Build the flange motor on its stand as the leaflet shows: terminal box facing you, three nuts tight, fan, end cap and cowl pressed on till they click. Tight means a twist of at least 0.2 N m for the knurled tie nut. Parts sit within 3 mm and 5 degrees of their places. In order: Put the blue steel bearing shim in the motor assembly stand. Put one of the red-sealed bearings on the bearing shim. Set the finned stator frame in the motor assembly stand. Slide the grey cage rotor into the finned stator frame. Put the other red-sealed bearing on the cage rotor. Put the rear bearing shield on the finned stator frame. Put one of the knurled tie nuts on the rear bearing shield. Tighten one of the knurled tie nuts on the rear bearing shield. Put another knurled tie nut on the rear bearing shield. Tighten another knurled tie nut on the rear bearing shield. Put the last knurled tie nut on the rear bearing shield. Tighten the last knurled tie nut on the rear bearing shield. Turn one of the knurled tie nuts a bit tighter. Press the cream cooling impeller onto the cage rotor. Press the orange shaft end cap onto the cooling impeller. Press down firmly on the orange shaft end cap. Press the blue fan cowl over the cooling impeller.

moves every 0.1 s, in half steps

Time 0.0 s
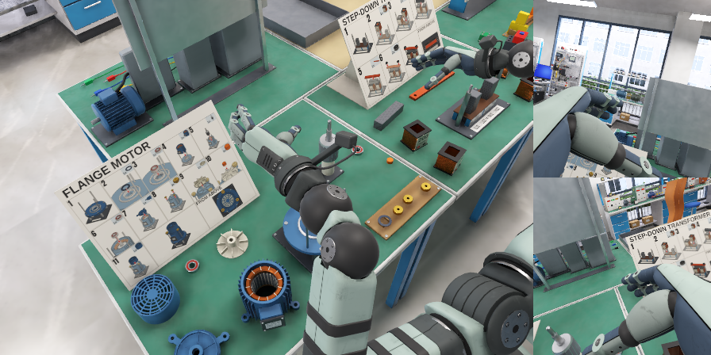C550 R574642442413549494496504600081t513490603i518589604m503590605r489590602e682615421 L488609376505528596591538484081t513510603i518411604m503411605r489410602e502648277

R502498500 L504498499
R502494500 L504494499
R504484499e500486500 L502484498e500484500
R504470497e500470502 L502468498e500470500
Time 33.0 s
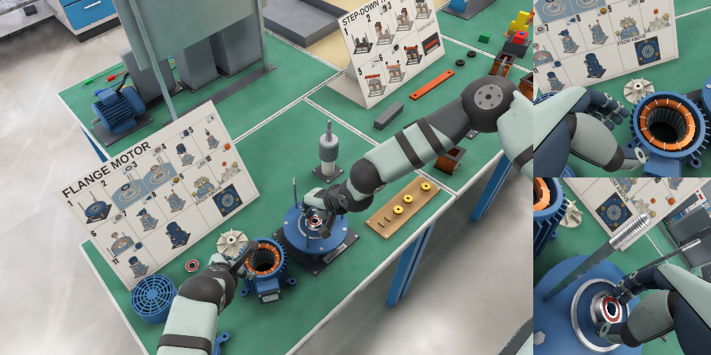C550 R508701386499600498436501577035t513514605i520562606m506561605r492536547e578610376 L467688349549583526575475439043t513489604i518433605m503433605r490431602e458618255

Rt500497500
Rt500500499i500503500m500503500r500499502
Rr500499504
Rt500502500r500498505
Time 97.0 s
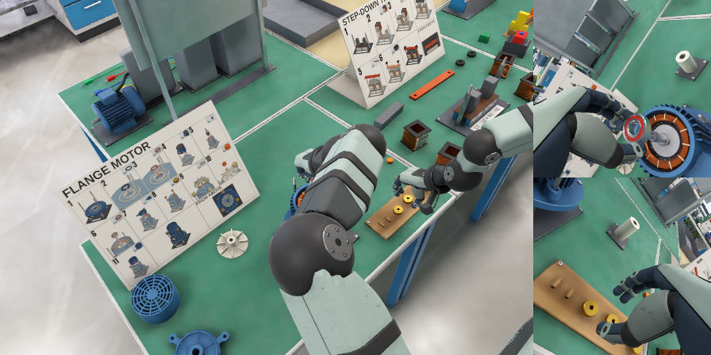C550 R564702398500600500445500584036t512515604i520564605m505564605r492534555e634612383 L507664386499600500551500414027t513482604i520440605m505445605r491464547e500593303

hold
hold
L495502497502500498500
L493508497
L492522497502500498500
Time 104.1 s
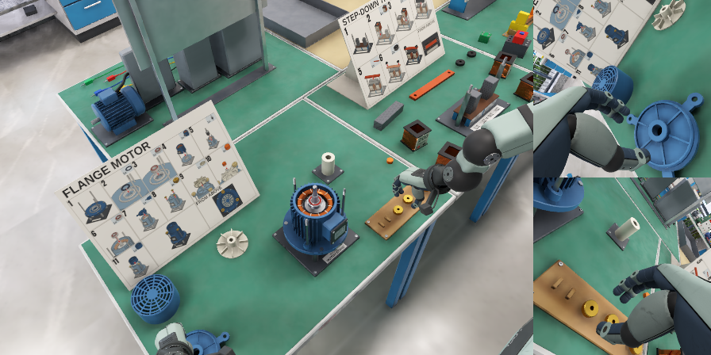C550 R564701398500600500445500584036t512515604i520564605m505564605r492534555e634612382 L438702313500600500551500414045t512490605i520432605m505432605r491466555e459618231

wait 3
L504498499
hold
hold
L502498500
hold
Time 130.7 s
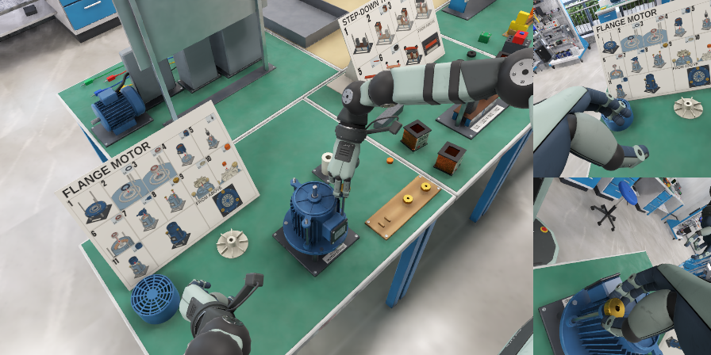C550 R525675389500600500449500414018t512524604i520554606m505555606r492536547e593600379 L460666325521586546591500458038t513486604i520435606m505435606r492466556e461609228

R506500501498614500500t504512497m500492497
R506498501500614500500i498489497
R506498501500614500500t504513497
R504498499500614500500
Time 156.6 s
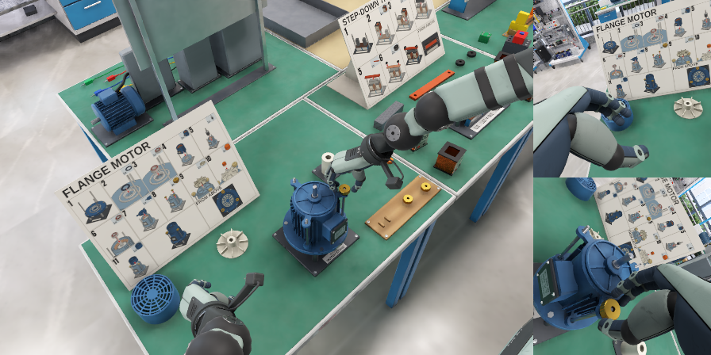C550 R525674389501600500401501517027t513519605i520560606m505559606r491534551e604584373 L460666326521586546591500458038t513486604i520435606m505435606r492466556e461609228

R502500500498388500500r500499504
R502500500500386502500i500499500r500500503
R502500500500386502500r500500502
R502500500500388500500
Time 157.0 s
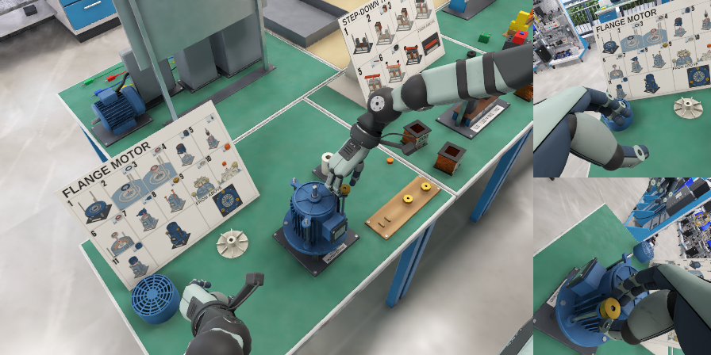C550 R525674389500600500415500448027t513519605i520559606m505559606r491534555e600591376 L460666326521586546591500458038t513486604i520435606m505435606r492466556e461609228

R502500498500388498500
R503500495500390498500r500500501
R503500495500390500500
R503498495500388500500
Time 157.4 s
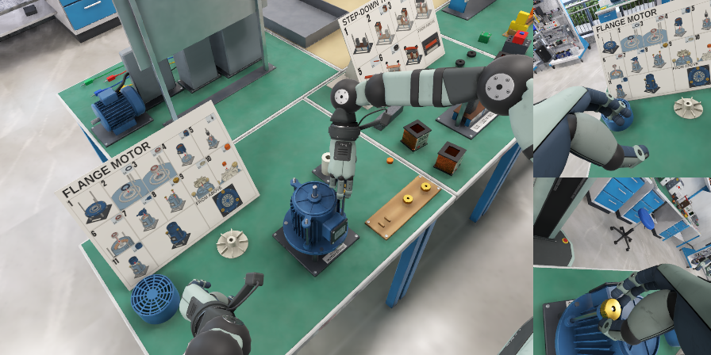C550 R524675389499600500490500401027t513519605i520559606m505559606r491534556e582600375 L460666326521586546591500458038t513486604i520435606m505435606r492466556e461609228

R504498497500396498500t500502500i500496500m500497500e419552473
R504498497500428498500t500505500i500494500m500494500
R503498495500464500500t500505500
R506500497500486500500t500501499i500497499m500499499
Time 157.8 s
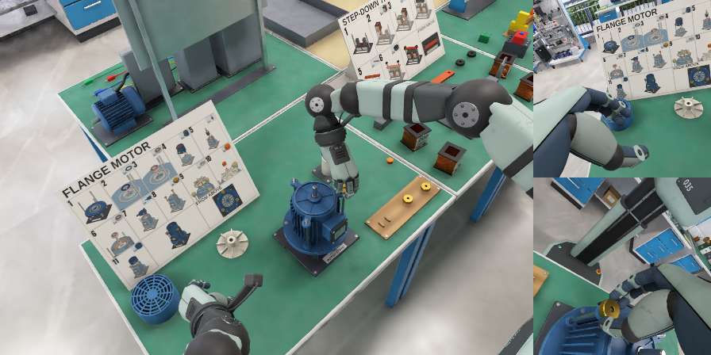C550 R524674389500600500534500406020t513521605i520555606m505554606r491534556e571607371 L459666325521586546591500458038t513486604i520435606m505435606r492466556e461609228

Rt500506498i499495498m500499498r500500499
Rt501512497i499494498m500497498r500500497
Rt501515496i499493498m500495498
R504498499502512500500t501509498i499496499m500497499
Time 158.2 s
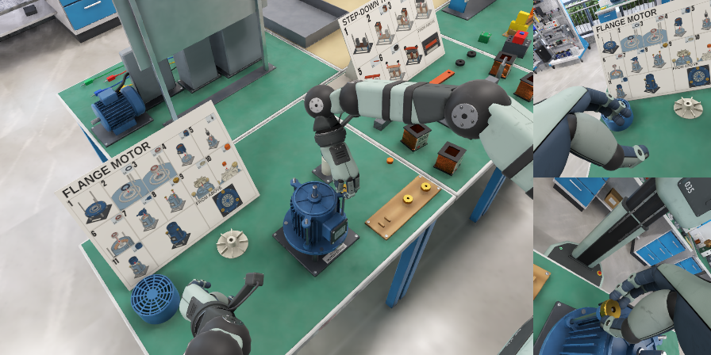C550 R524675389500600500534500406018t513523604i520554605m505554604r491534553e570607370 L460666326521586546591500458038t513486604i520435606m505435606r492466556e461609228

R504498499500550500500t501509498i499495499r500500498
R504500499500590502500r500500498
R504500499500608502500r500500498
R504498499500612500500r500500498
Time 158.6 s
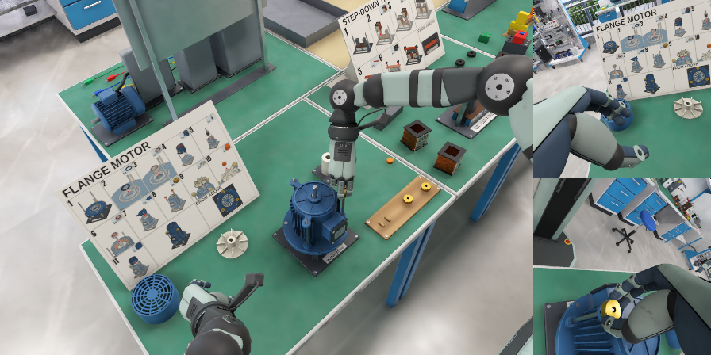C550 R524675389500600500472500404019t512523604i520554606m505555605r491534551e581600375 L460666326521586546591500458038t513486604i520435606m505435606r492466556e461609228

R504498499498612500500t502510498i499494498m500496499r500501498
R502498502498612502500t503511497i499493498m500495499r500501498
R502498502500612502500t503513496m500494498r500501498
R504498501500612500500i498492498r500501498e568474498
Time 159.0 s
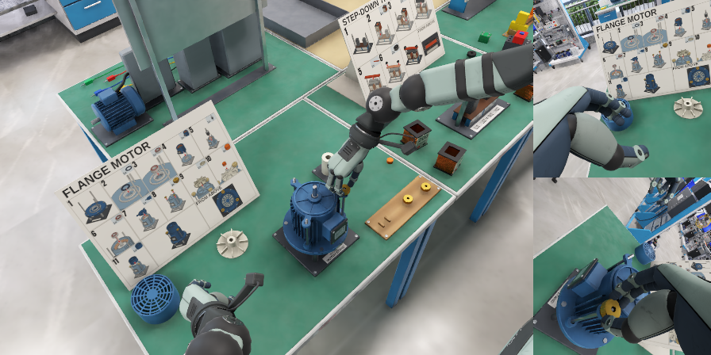C550 R524675389500600500411500455018t512524604i521554606m505555605r491535548e600591377 L460666325521586546591500458038t513486604i520435606m505435606r492466556e461609228

R502498500500612500500t502512497
R502500500500610500500r500501499
R502498500500610502500
R502498500500612500500
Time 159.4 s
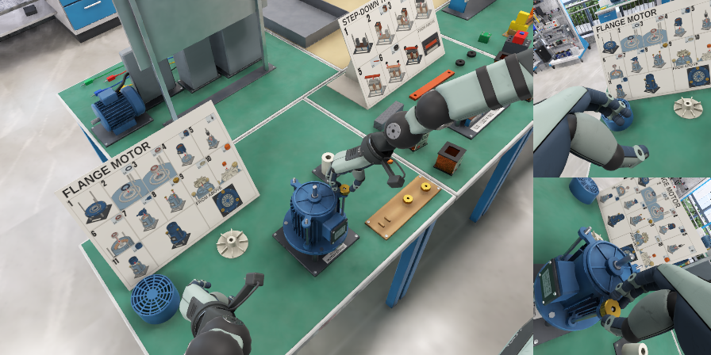C550 R525675389500600499406500534018t512524604i520555606m505555605r491536547e606586374 L460666326521586546591500458038t513486604i520435606m505435606r492466556e461609228

R502498500500612500500
R502500500502612500500
R502500500502610500500e387490447
R502498500500610500500
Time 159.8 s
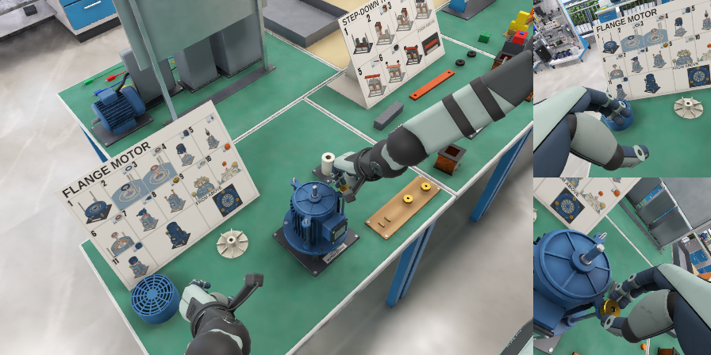C550 R525675389501600500459501591018t512524604i520555606m505554605r491536547e587580364 L459666325521586546591500458038t513486604i520435606m505435606r492466556e461609228

R502498500500612502500
R502500500502606502500t502508498i499494498m500496499
R504502497500574500500t501502500i500499500m500499500
R504502497500528500500t500499500i500502500m500502500
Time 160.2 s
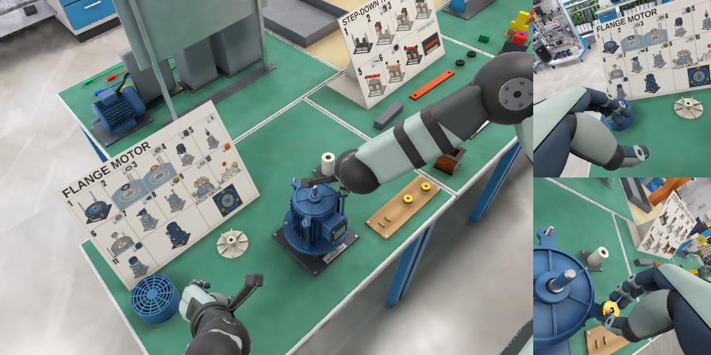C550 R524674389500600500521500598016t512525604i520554606m505554605r491536547e569585355 L459666325521586546591500458038t513486604i520435606m505435606r492466556e461609228

R504504499498466500500t500498500i500502500
R504504501498414500500t500498500i500502500m500502500
R506502501498392500500t500498500i500502500e596476553
R506500499500388500500t500497500i500503500m500503500
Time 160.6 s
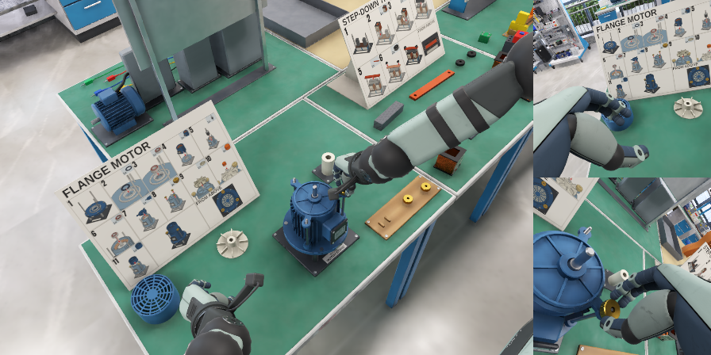C550 R525675389501600500463501593022t512522604i520557606m505556605r491536547e580580361 L460666325521586546591500458038t513486604i520435606m505435606r492466556e461609228

R504500499500388502500t500497500i500503500m500503500
R502498502500388502500t500498500m500502500
R502498502500388502500i500502500r500499503e596536553
R502498502500386502500r500498505
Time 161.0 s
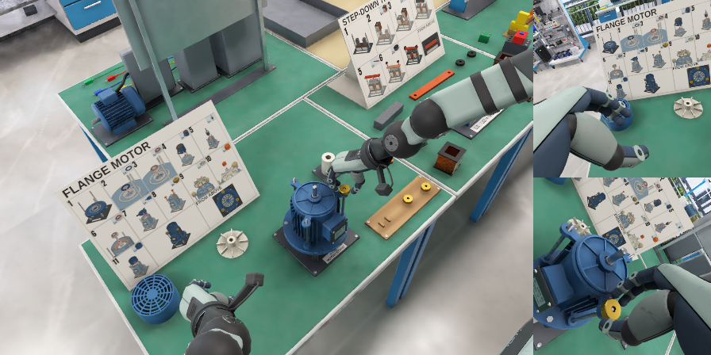C550 R524675389501600500411501546026t512520604i520559606m505559605r491536548e602583372 L460666326521586546591500458038t513486604i520435606m505435606r492466556e461609228

R502498502500386502500r500498506
R502498502500386502500i500499500r500499505
R502498500500386502500i500499500
R502498498500388500500r500500502
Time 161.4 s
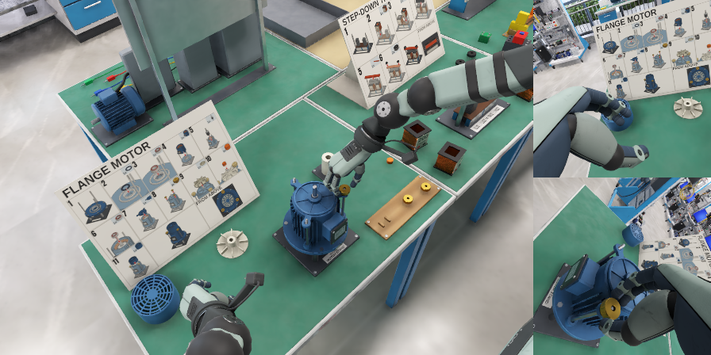C550 R525675389500600501410500457027t512520604i520559606m505559605r491534554e603590376 L460666326521586546591500458038t513486604i520435606m505435606r492466556e461609228

R502498498500388500500
R502498498498388500500
R504500497500388500500
R503500495500388500500
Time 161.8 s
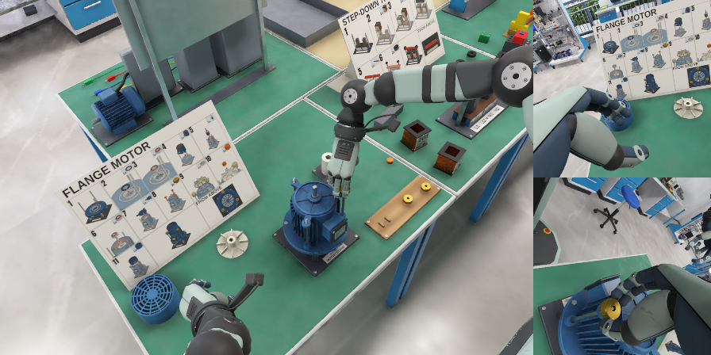C550 R524675389499600500470500405027t512520604i520559606m505559605r491534555e587597376 L460666326521586546591500458038t513486604i520435606m505435606r492466556e461609228

R503498495500388498500
R503498495500398498500t500501501i500497500m500499501
R504500497500430498500t500504501i500494500m500496501
R504500497500464500500t500504500
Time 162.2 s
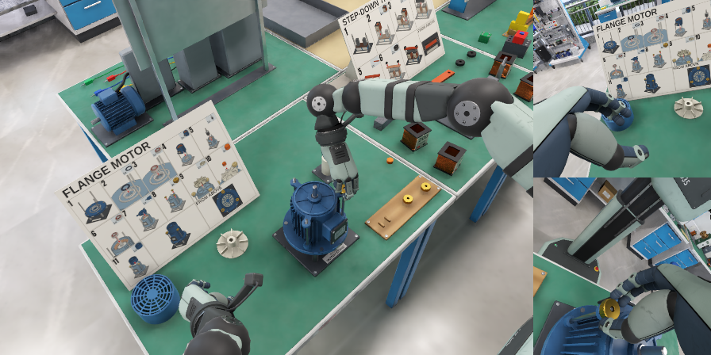C550 R524675389500600500532500405022t512521605i520556606m505557606r491534555e571607371 L459666325521586546591500458038t513486604i520435606m505435606r492466556e461609228

R506500499500486500500t500502499i500498499m500499499
R506498499t501507498i499497498m500498498r500500499
Rt501511497i499495498m500497498r500500498
Rt501513497i499494499m500495499
